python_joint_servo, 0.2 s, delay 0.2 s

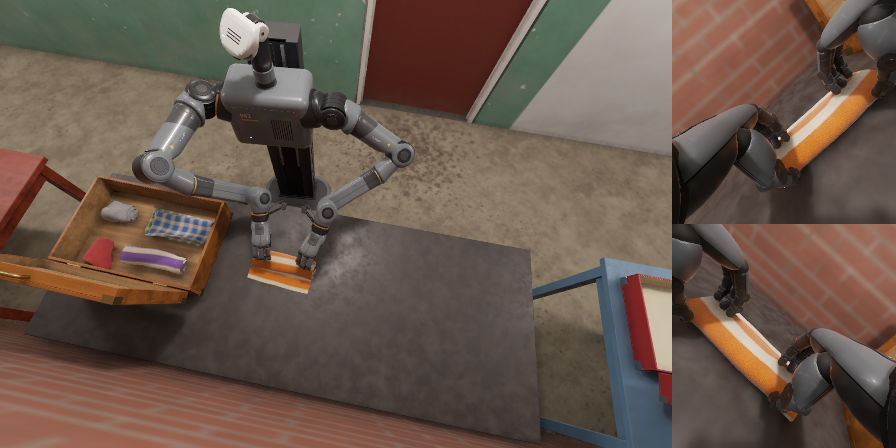R joints 90 36 -127 122 9 -75 138, 479 3 808, 28 3 -96, 96 8 28, 40, tips 17 18 123, 26 75 125, 6 75 125, -15 75 121. L joints 9 66 -52 125 -7 -38 69, 498 155 809, 28 -11 -95, -89 33 -30, 41, tips 17 -18 123, 26 -75 124, 6 -75 124, -15 -75 121. Torso joints 619. Base. Camera 847 272 1999, -39 -1 -92, -8 100 3
right.servo_j([1.579, 0.635, -2.208, 2.132, 0.159, -1.310, 2.406])
right.gripper.move(0.040)
right.move_thumb(0.017, 0.018, 0.123)
right.move_index(0.026, 0.075, 0.125)
right.move_middle(0.006, 0.075, 0.125)
right.move_ring(-0.015, 0.075, 0.121)
left.servo_j([0.163, 1.155, -0.901, 2.184, -0.121, -0.668, 1.206])
left.gripper.move(0.041)
left.move_thumb(0.017, -0.018, 0.123)
left.move_index(0.026, -0.075, 0.124)
left.move_middle(0.006, -0.075, 0.124)
left.move_ring(-0.015, -0.075, 0.121)
torso.move(0.619)
base.move(0.000, 0.000, 0.000)

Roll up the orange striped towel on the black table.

right.servo_j([1.545, 0.623, -2.208, 2.104, 0.139, -1.311, 2.406])
right.move_index(0.026, 0.075, 0.124)
left.servo_j([0.148, 1.128, -0.905, 2.153, -0.149, -0.652, 1.207])
left.gripper.move(0.040)
left.move_thumb(0.017, -0.018, 0.124)
left.move_middle(0.006, -0.076, 0.124)
torso.move(0.618)
